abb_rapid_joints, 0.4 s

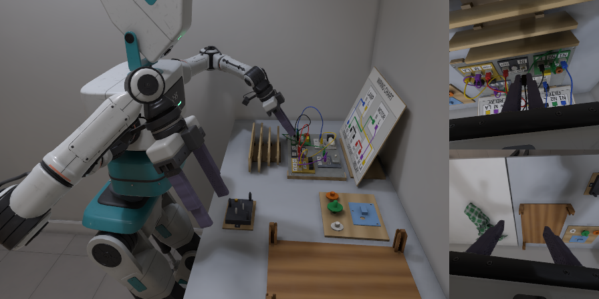R joints 108 92 -65 131 -80 106 -134, 344 -395 277, 43 -6 -90, 13 99 0, 89. L joints 82 79 -86 127 59 -68 56, 483 336 94, 54 2 -84, -4 100 0, 12. Torso joints 308. Base. Camera 489 -945 699, -18 86 -47, 98 18 -5
T_ROB_R: MoveAbsJ [108.0,92.5,-64.5,130.7,-80.3,105.5,-134.4], vmax, fine, tool0;
T_ROB_R: g_MoveTo 89.0;
T_ROB_L: MoveAbsJ [82.0,78.9,-85.9,127.4,59.4,-68.1,56.3], vmax, fine, tool0;
T_ROB_L: g_MoveTo 11.9;
Set_torso [308.1];
Set_base [0.0,0.0,0.0];

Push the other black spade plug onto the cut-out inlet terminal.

T_ROB_R: MoveAbsJ [108.0,92.6,-64.5,130.7,-80.2,105.4,-134.5], vmax, fine, tool0;
T_ROB_L: MoveAbsJ [81.2,76.8,-92.4,125.0,51.4,-62.0,60.9], vmax, fine, tool0;
T_ROB_L: g_MoveTo 0.3;
Set_base [0.2,0.0,0.0];
